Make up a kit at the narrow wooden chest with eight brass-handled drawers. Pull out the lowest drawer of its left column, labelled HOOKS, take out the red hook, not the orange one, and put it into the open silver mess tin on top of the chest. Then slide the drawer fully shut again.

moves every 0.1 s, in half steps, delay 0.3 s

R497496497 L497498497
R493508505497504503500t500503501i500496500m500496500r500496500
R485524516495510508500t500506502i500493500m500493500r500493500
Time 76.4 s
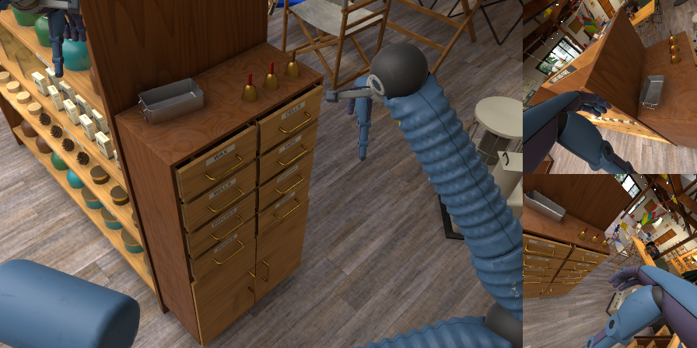C547 R554659431500600500503500600116t515473639i523611642m506611642r489611637e615687339 L405640467500600500497500400116t515527639i523389642m506389642r490388637e303644399

R473550531489518517500t500509502i500490500m500490500r500490500
R463574545484526525500t500510501i500490500m500489500r500490500
R457594552479534531500t500509503i500489500m500489500r500489500e501516519
R453606553474540535500t500509501i500489500m500489500r500489500e499516522
R452610549470544534500t500511501i500489500m500489500r500489500e499516526
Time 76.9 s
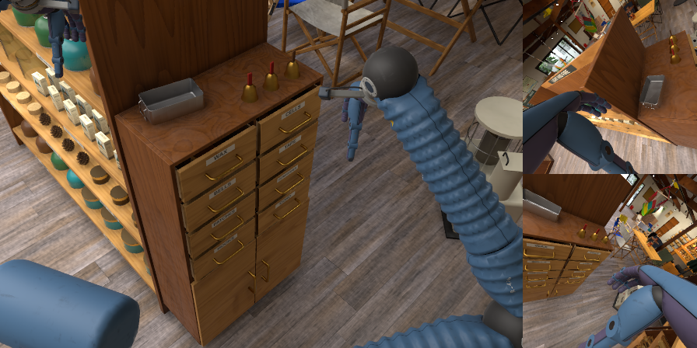C547 R550667436491599494512507599106t515481641i523602642m506602642r489603637e615688340 L405640467500600500497500400116t515527639i523389642m506389642r490388637e303644399

R451610546466544534500t500512500i500490500m500489500r500489500e496514531
R453606541462546531500t500505499i500490500m500489500r500489500e495512534 L497496497
R457602535462546529500t500504500i500489500m500490500r500489500e493512534
R460596530460546525500t500504498i500489500m500490500r500490500
R463592526458544524500t500507499i500489500m500489500r500490500
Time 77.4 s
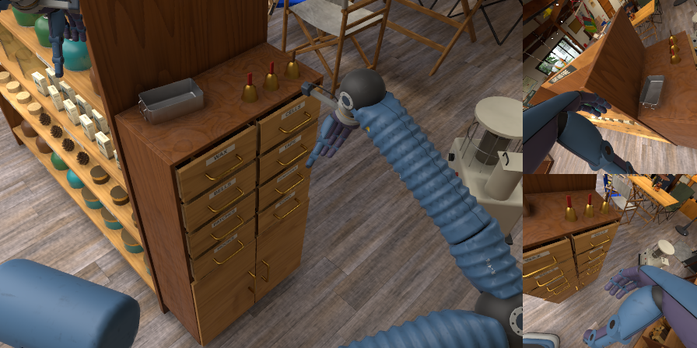C547 R538693448460589480538536585075t515496643i523586642m506586642r490587637e614691347 L405640467500600500497500400116t515527639i523389642m506389642r490388637e303644399

R466588523455544523500t500506501i500495500m500495500r500495500
R467588521454544521500t500507501i500495500m500495500r500495500e492512535
R466584517454542519500t500509501i500497500m500497500r500497500e490508536
R468582516453542517500t500511501r500497500e490512536
R471582513451542518500t500503500i500497499e492522535
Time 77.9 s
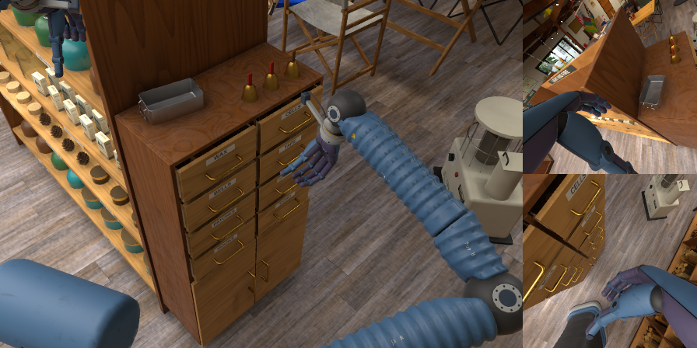C547 R525720456428564473553576538053t515502643i523570642m506570642r490571637e613695356 L405640467500600500497500400116t515527639i523389642m506389642r490388637e303644399

R471582513452540520500t500516501i499490497m500494498e493524532
R472580510450540520500t500501500i500501500m500499500e492522531
R470580507450540520500t500502500i500501501
R472580506450538520500i501506502m500503501
R472576504451536522500
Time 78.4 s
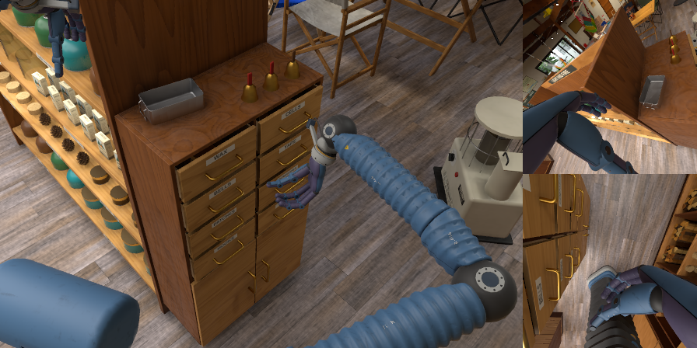C547 R517742461409538482541589482030t515518645i522561640m506564641r490568637e611699364 L405640467500600500497500400116t515527639i523389642m506389642r490388637e303644399

R472576500451536524500i500501500
R472572500449538525500e499540515
R473570497449536525500e497536514
R475568496449534525500e498538511
R476570494449534525500e502548506
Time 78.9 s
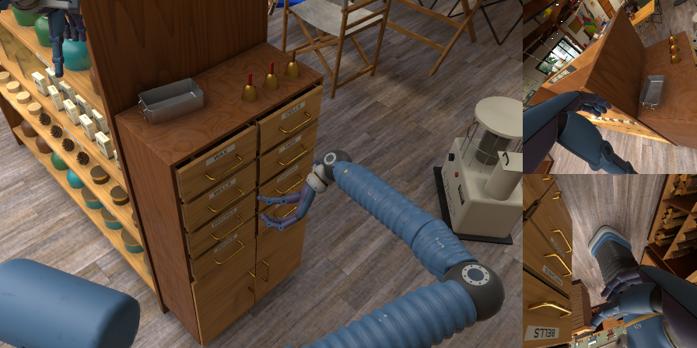C547 R509762464401514503509574433036t515515644i523567642m506567642r490568637e610709369 L405640467500600500497500400116t515527639i523389642m506389642r490388637e303644399

R476562494450534527500e503546501
R479564490448534527500e501546502
R479556490448532527500
R481558488448530526500
R483560487446528526500
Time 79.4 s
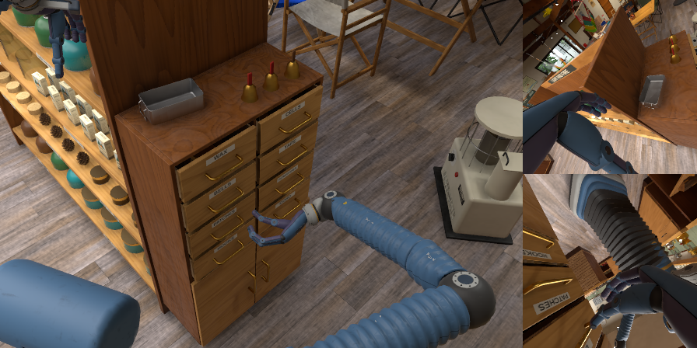C547 R503780465405499531470533410036t515515644i523567642m506567642r490568637e611719370 L405640468500600500497500400116t515527639i523389642m506389642r490388637e303644399

R483554489446528526500
R485554488446528526500e497540503
R487552488446526526500e497536503
R487550488446524526500e495540504
R488548490445522529500e496538501
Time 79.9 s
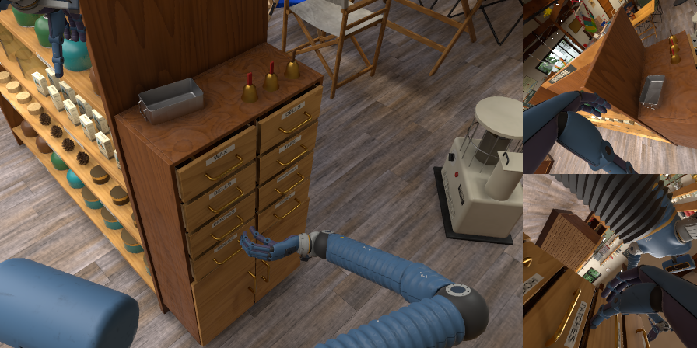C547 R499796464417500556445478419036t515515644i523567642m506567642r490568637e611730369 L405640468500600500497500400116t515527639i523389642m506389642r490388637e302643399

R490548489445522529500e493538505
R490548491445522529500e493538505
R490548491445520531500e493536505
R490550491445520531500e491538505
R491546493445520531500e491534505
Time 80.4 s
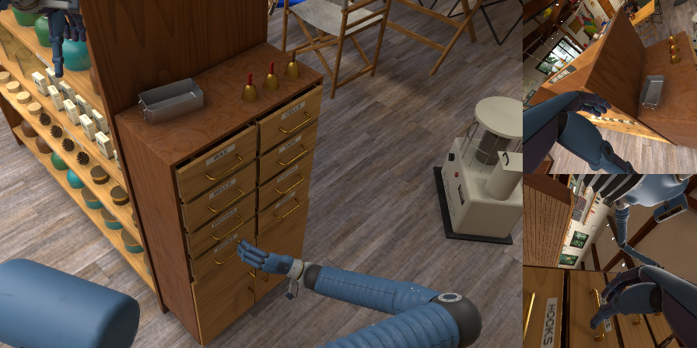C547 R497811463429513569444430456036t515515644i523567642m506567642r490568637e611740369 L405640467500600500497500400116t515527639i523389642m506389642r490388637e303644399

R493544492448518532500
R495544491453516530500
R495534493462514524500
R497524492472510517500
R498514494484506510500
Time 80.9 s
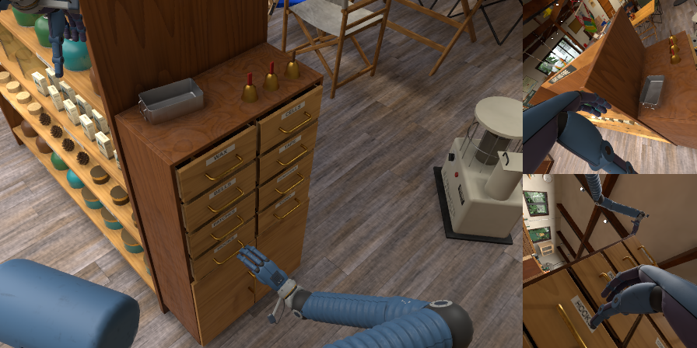C547 R495825461435529570465406506036t515515644i523567642m506567642r490568637e609748369 L405640467500600500497500400116t515527639i523389642m506389642r490388637e303644399

hold
hold
hold
hold
hold
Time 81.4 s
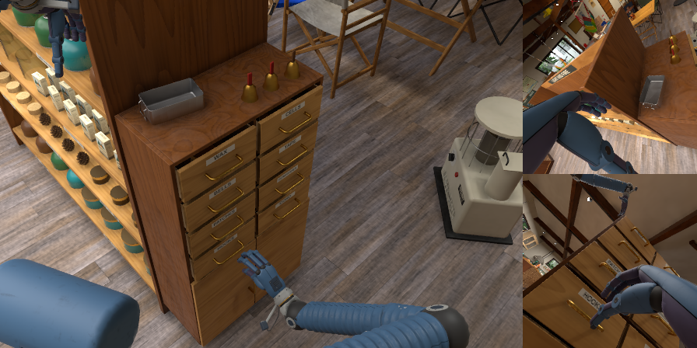C547 R495831460435534568477406525036t515515644i523567642m506567642r490568637e608752369 L405640467500600500497500400116t515527639i523389642m506389642r490388637e303644399

R497494499
R497492497
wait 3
R490504512t500503500i500497500m500497500r500497500e489504523
R479510525t500504500i500498499m500499499
R470514530t500515501i499493498m500496499
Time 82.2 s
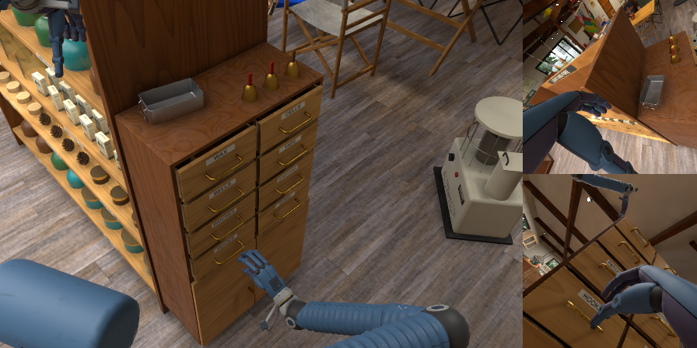C547 R495830460436534569477406525036t515515644i523567642m506567642r490568637e608752369 L405640467500600500497500400116t515527639i523389642m506389642r490388637e303644399

R470514530t500501500i500499500m500499500
R470514530t500508501i500496500m500497500
R470512530t500494499i501503501m500501501
R472510527
R474508522t500497499i500500501m500499501r500498500e476512532
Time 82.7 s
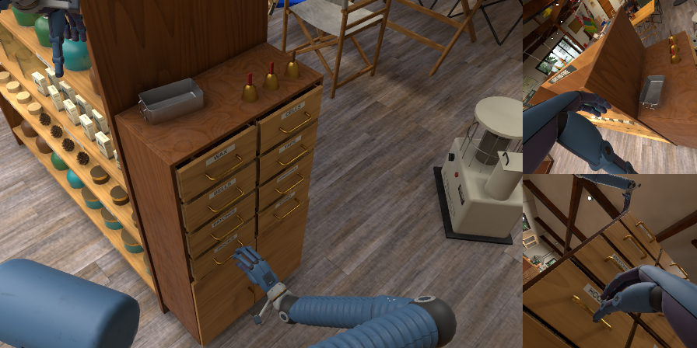C547 R489834467435534568477406525024t515524645i522562641m506564642r490565637e604755376 L405640468500600500497500400116t515527639i523389642m506389642r490388637e303644399

R484504514t500504500i500496501m500495500r500495500
R490500508
Rt500505500i500494500m500494500r500495500
Rt500499500i500494500m500495500r500495500
Ri500494500m500495500r500495500
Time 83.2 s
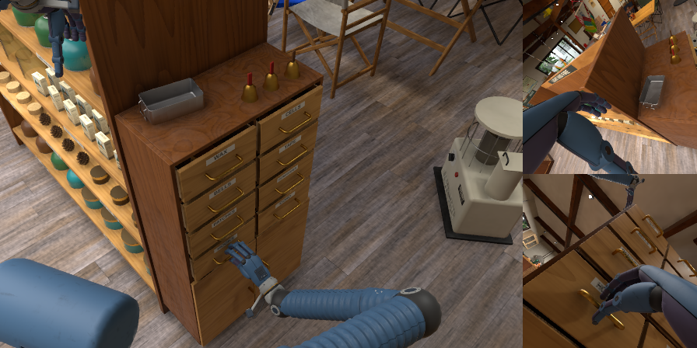C547 R484837473435534568477406525025t515522644i523562642m506562642r490563637e599759383 L405640467500600500497500400116t515527639i523389642m506389642r490388637e303643399

Ri500494500m500494500r500495500
Ri500494500m500495500r500495500
Ri500494500m500495500r500495500
Ri500494500m500494500r500495500
Rt500505500i499497498m500499499r500494500
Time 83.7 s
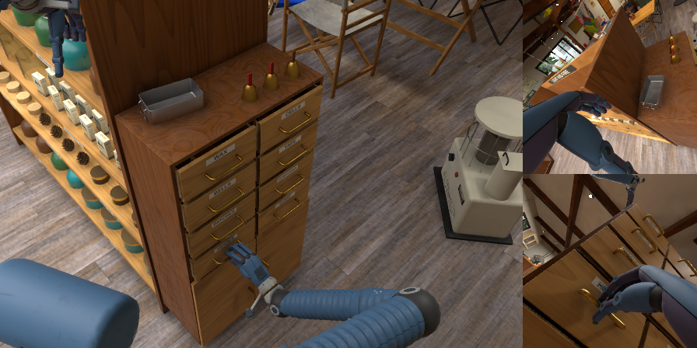C547 R483837473435534569477406525014t515523645i523552643m506552642r490554637e598759384 L405640467500600500497500400116t515527639i523389642m506389642r490388637e303644399

Rt501518500i498491495m500496497r500494499
R507498491t502531497i496486492m500494495r500496498
R521498475t502534496i496484491m500492495r500494497
R537496457t502534495i496483491m499490495r501493496
R552494443t503532496i496482491
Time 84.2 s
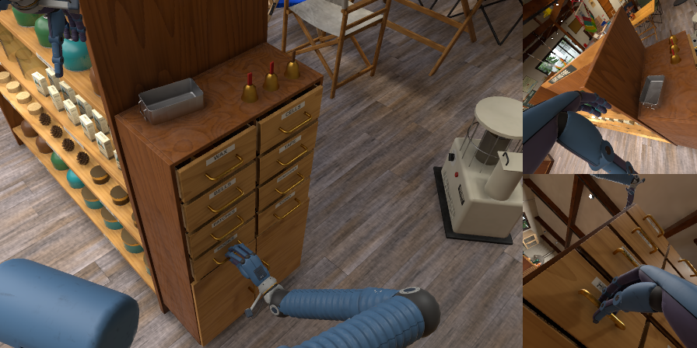C547 R483837473436534569477406524008t515525645i523547642m506549642r489549639e598759384 L405640467500600500497500400116t515527639i523389642m506389642r490388637e303644399

R558496436498500501500e535478449
R558496436t503533496r500494497e533476450
R558496436e529482447
R558496436500500500500e529480445
R558496436e530484436
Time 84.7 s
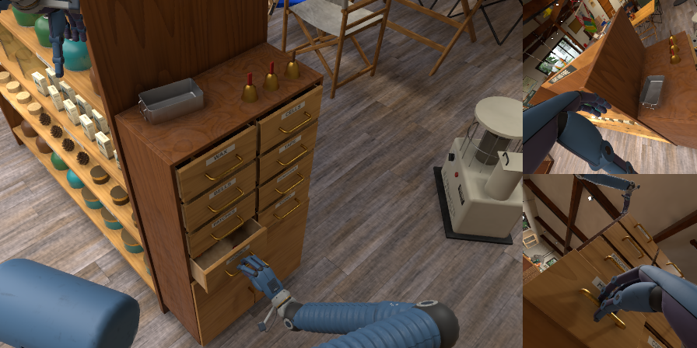C547 R495838461436534569477406525005t515527645i526547642m505548642r490549638e605756373 L405640467500600500497500400116t515527639i523389642m506389642r490388637e303644399

R558496436e529490428
R553496440
R542496453r501492496
R527496469t502516499i496491496m500495498r500496498
R515496482t500501500i500501500m500500501r500500501
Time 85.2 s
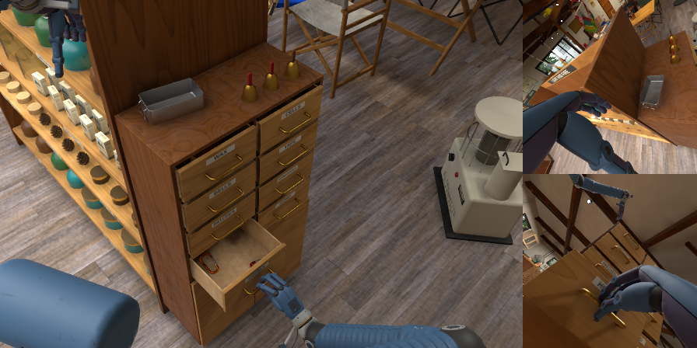C547 R511838444436534569477406525005t514527645i526547642m505548642r489550638e613751356 L405640467500600500497500400116t515527639i523389642m506389642r490388637e303644399

Rt500499500m500501500r500501500
R501496496
Rt500500501i500500499m500501499r500501499
Rt500499500i500500499m500501499r500501500
Rt500496500i500504499m500505499r500505500
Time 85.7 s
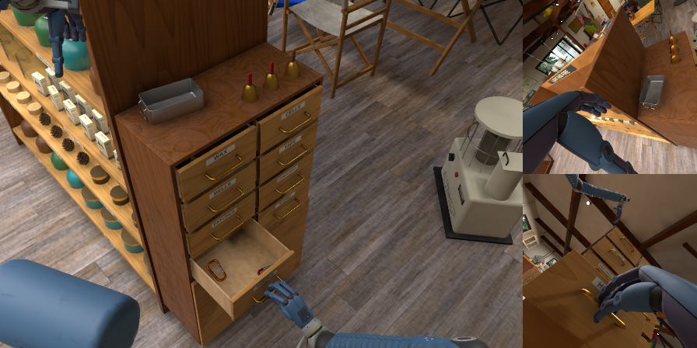C547 R516838438436534569477406525009t514525645i526549643m505550643r489551639e616749348 L405640467500600500497500400116t515527639i523389642m506389642r490388637e303644399

R499496498t501491499i499510499m500512499r500511499
Rt501493500i497515499
Rt501497500i498509500m500506501
Rt500501500i498503501r500501500
R507492489t500502500
R520486478t500500499m501499500
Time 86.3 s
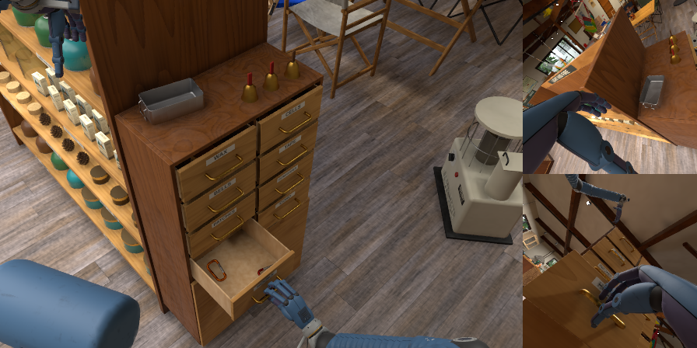C547 R516838438436534569477406525030t515517645i524562642m505562641r489562637e616749348 L405640467500600500497500400116t515527639i523389642m506389642r490388637e303644399

R528482471501498502500t500503500i500497500m501497500r500497500
R528482471502494506500t500505500
R521488477507488512500t500502500i500498499m500499499
R515494488509480518500t500511501i499493498m500497499
R509492497508474521500t500502500i500499500m499500500
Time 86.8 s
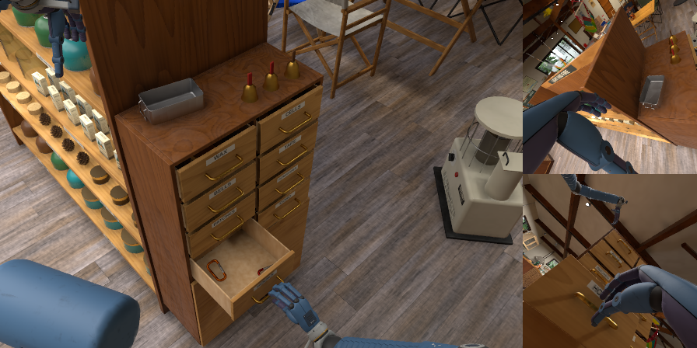C547 R520835434435533568477406525026t515520644i523561643m506560643r489561637e618746343 L405640467500600500497500400116t515527639i523389642m506389642r490388637e303644399

R506486498506470521500t500505500i500498500m500498500
R503468509502468518500t500497499i500503501m500501500e489502540
R498448524499468515500
R491428544495474508500
R485418557490484502500t500499500
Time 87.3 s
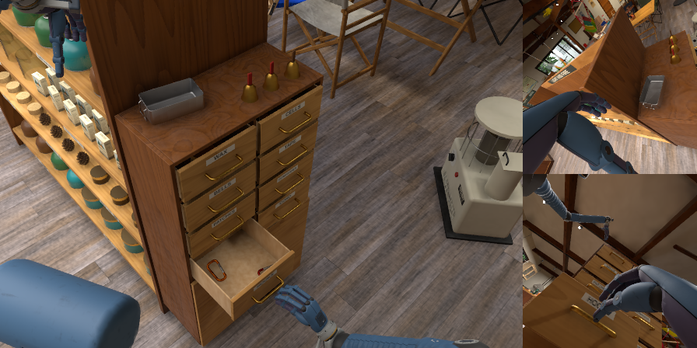C547 R523832431418518554489402516016t515527645i523557642m506558642r489559637e617748347 L405640468500600500497500400116t515527639i523389642m506389642r490388637e303644399

R480414567486494492500
R476422573481502483500
R471442566479506478500
R470466558478508474500
R470486547476508470500e500478506
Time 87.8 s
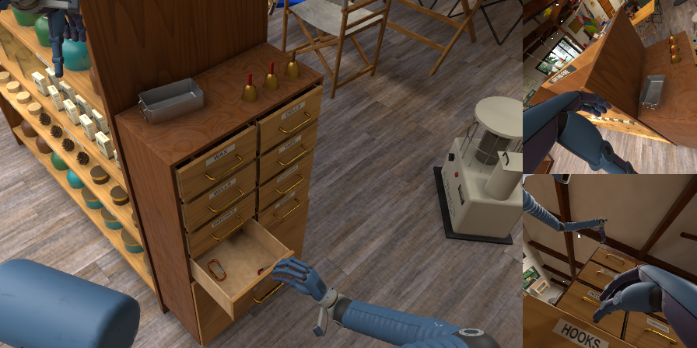C547 R520814444410520539488403522019t515524644i523559642m506559642r489559637e617742350 L405640467500600500497500400116t515527639i523389642m506389642r490388637e302644399

R468498540478508470500e500478511
R470506534478510470500e498482513
R472508529480510469500
R477508523480510469500
R480506520480510469500
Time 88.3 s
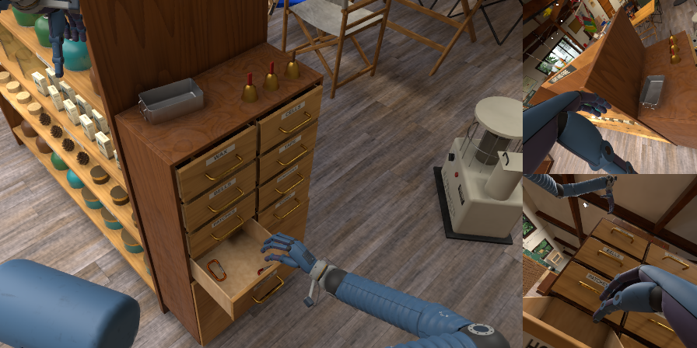C547 R512810458420548536468415543019t515524644i523559642m506559642r489559637e618735349 L405640467500600500497500400116t515527639i523389642m506389642r490388637e303644399

R483506517480510469500
R485506516482510468500
R486504514482512468500
R490504512482512468500
R493506509482510468500
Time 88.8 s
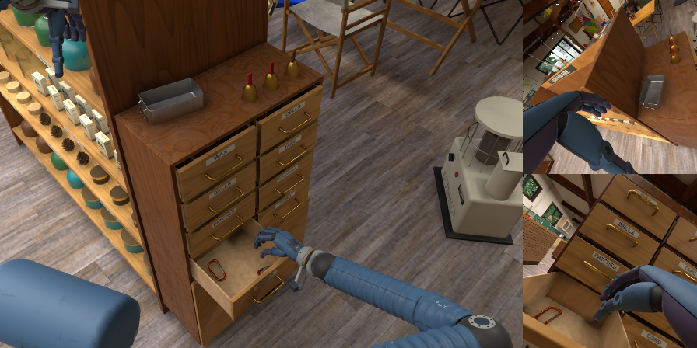C547 R508815464441574531452436561019t515524644i523559642m506559642r489559637e617731352 L405640467500600500497500400116t515527639i523389642m506389642r490388637e303644399

R495506508484510468500
R496508508484512468500
R498512505483510466500
R500514506481510466500
R499518509482508468500
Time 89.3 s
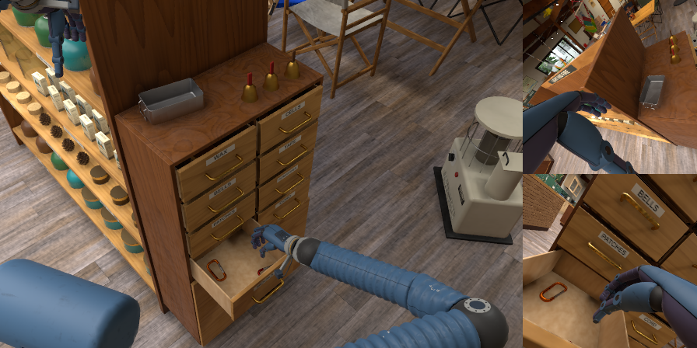C547 R508819467467592522444463574019t515524644i523559642m506559642r489559637e615726358 L405640467500600500497500400116t515527639i523389642m506389642r490388637e303644399

R499526509482506468500e470494564
R500528511482506468500e470508562
R499526509484504474500e473508555
R498518505489502481500e475498548
R499510503493502488500
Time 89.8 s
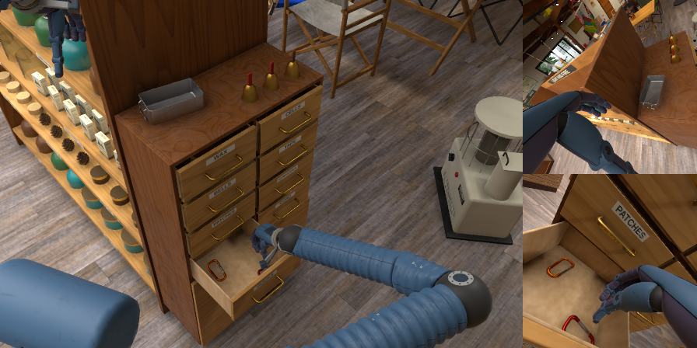C547 R510825469496600507444492582019t515524644i523559642m506559642r489559637e610721372 L405640467500600500497500400116t515527639i523389642m506389642r490388637e303644399

hold
hold
hold
hold
R499516498500504500500
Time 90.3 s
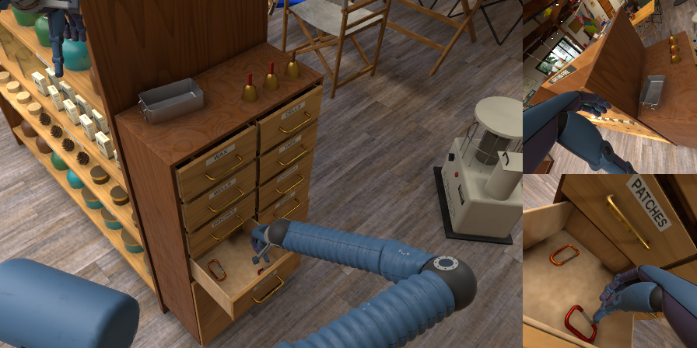C547 R511829470509600499446506584019t515524644i523559642m506559642r489559637e606722381 L405640467500600500497500400116t515527639i523389642m506389642r490388637e303644399

R499536496500510500500
R498550494500514500500
R501552496502514499500
R501550496502512499500e490534514
R499544496500508500500e489524517
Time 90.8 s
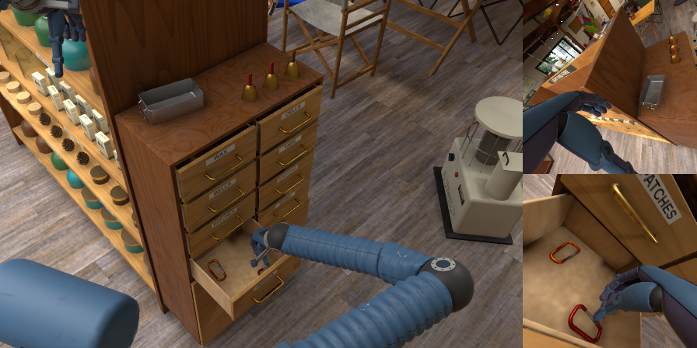C547 R511833469508600498448506585019t515524644i523559642m506559642r489559637e605724382 L405640467500600500497500400116t515527639i523389642m506389642r490388637e303644399

R497534499
R497526499502502499500
R499512498
hold
Rt500504500i501498501m500497500r500497500
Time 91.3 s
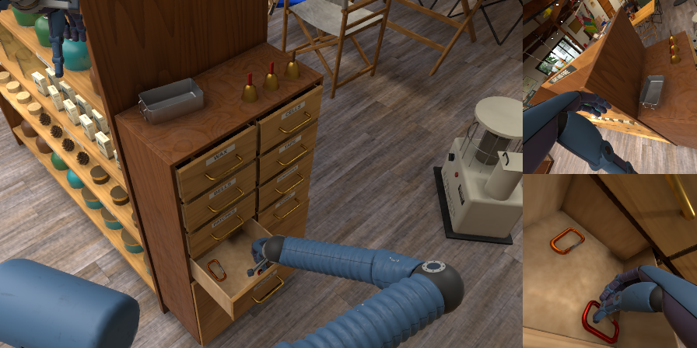C547 R511847469508600498456506590019t515524644i523559642m506559642r489559637e603732384 L405640467500600500497500400116t515527639i523389642m506389642r490388637e303644399

Rt500505500i501497501m500495501r500495500
Ri500496501
Rt500505500i500496501m500495500r500495500
R501504496i500495500m500494499r500495500
Rt500499500i500495500m500499499r500495500
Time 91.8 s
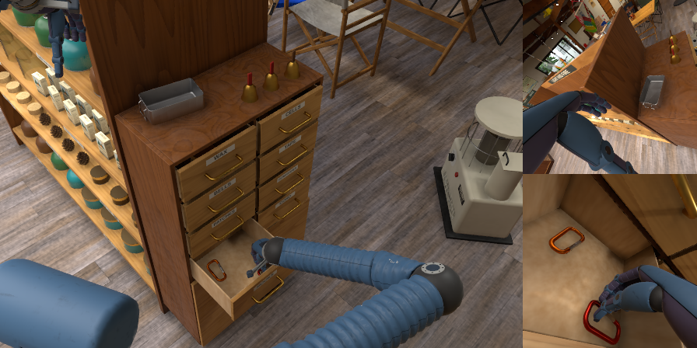C547 R511848469508600499457505590013t515527644i523556642m506555643r489556637e603733384 L405640467500600500497500400116t515527639i523389642m506389642r490388637e303644399

Rt500500499i500499500m500499499r500495500
Rt500506500i499499500m500498499r500499500
Rt501509500i499499499m500497499
Rr501499500
hold
hold
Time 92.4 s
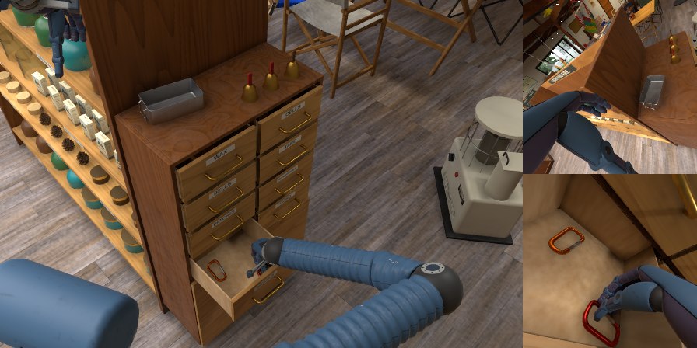C547 R511848469508600499457505590008t514528644i523551642m506552642r489551638e603733384 L405640467500600500497500400116t515527639i523389642m506389642r490388637e303644399

R501486496
R499468496
R497444497
R497428497t501507500i500497499m499496498r500497498e507464491
R497416499t500506500i500495499m500497499r500498499e509460488
R497408499501502497500t500506500i500495499m500497500e510460486
R497398499509510495500t499497499i500501501m500501501e507470485
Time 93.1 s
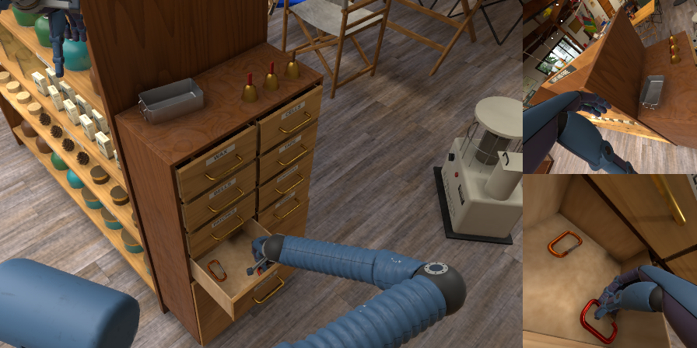C547 R511844469509600499457505590007t515530644i522552642m506552642r490550638e604731383 L405640468500600500497500400116t515527639i523389642m506389642r490388637e303644399

R493390498514514491500t500500499i500499501m500498501r500498501e506470487
R495402498512516491500i500497501m500497501e507476489
R497444499507510495500t500501500i500499500m500500501e501490497
Rt500506499i499497498m500499499e496498506
Rt500511499i499495497m500498498
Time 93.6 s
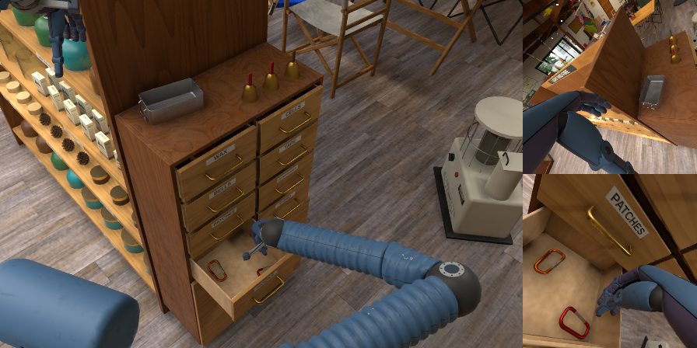C547 R511818469512599504462501593000t515535644i523549642m506549642r490548637e607721377 L405640467500600500497500400116t515527639i523389642m506389642r490388637e303644399

R497498499t501512499i499494498m500496499
Rt500503500i500497500m500498500
hold
Rt500503500i499497499
R497498499500496500500t501502500i499499499m500500499r499502500
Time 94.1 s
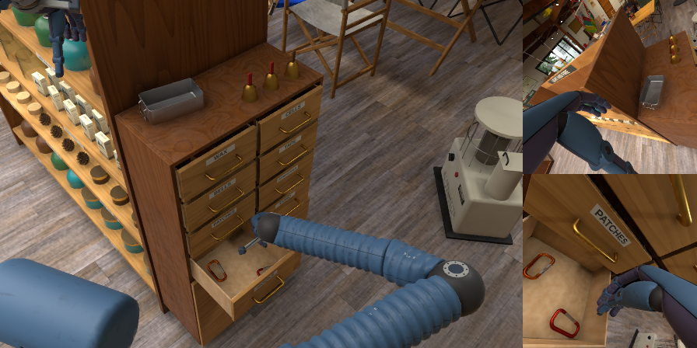C547 R511811469514599506466499594000t515538643i523547642m506547642r490546638e608719377 L405640468500600500497500400116t515527639i523389642m506389642r490388637e303643399

R497500497500488500500t500494501i500506500m500507500r499508500
R497504497497480499500t500487501i501513500m500510500r500510499
R496508495496472499500t500485501i501513500m500514500r501510499
R496510495496466499500i500509500r500510500
R496510495496464501500
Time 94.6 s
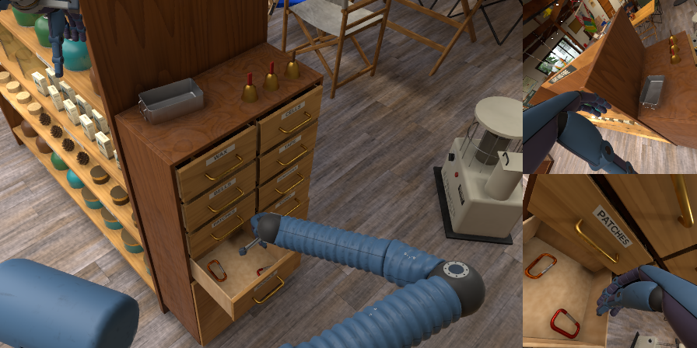C547 R510812469514599506463499593000t515536644i523548642m506548642r489549638e608720376 L405640467500600500497500400116t515527639i523389642m506389642r490388637e303643399

R496508495496464501500e496484506
R495508493496464499500r500501500
R494510496496464499500
R494510496496464501500e496506508
R496510495496464501500e496514508
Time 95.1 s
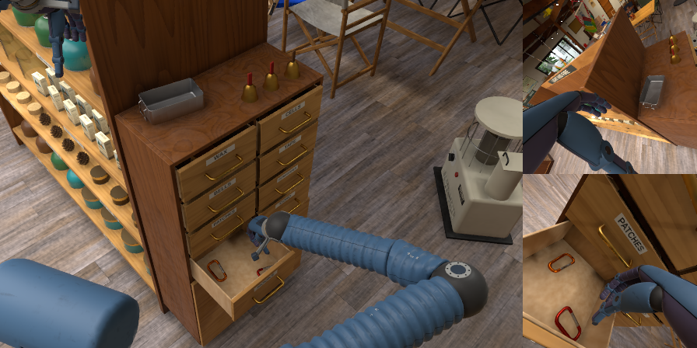C547 R509815468512599507437502578025t515521645i523561642m506562642r489563637e608717376 L405640467500600500497500400116t515527639i523389642m506389642r490388637e303644399

R498510494496464499500
R496510495496464499500
R494510496496464499500
R493510494496464499500
R493510494496464499500
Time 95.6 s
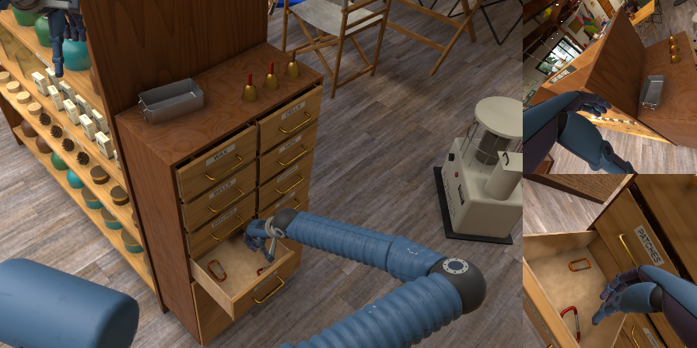C547 R509819467510599507415505552025t515521645i523562642m506562642r489563637e607717377 L405640467500600500497500400116t515527639i523389642m506389642r490388637e303643399

R494510496496464501500
R496510495496462501500e489516521
R496510495496462499500
R494510496497464499500
R494510496496464499500
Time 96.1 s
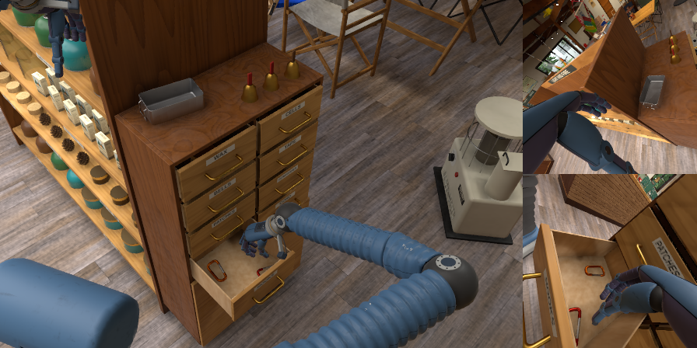C547 R507822466508600506403506522025t515521645i523562642m506562642r489563637e605720381 L405640467500600500497500400116t515527639i523389642m506389642r490388637e303643399

R494510496496464499500
R495508498496464499500e478514534
R496510495496464499500e478508534
R496510495497464499500
R496510495497466499500
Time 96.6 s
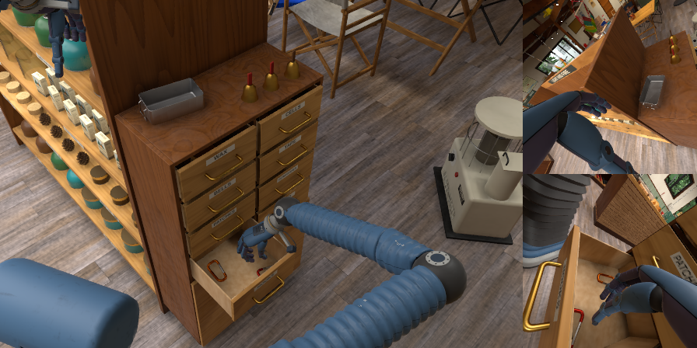C547 R506826465506600505401506491025t515521645i523562642m506562642r489563637e602725386 L405640467500600500497500400116t515527639i523389642m506389642r490388637e303643399

R494506496496472499500
R495504498497478499500
R497502497497486499500
hold
R499496498
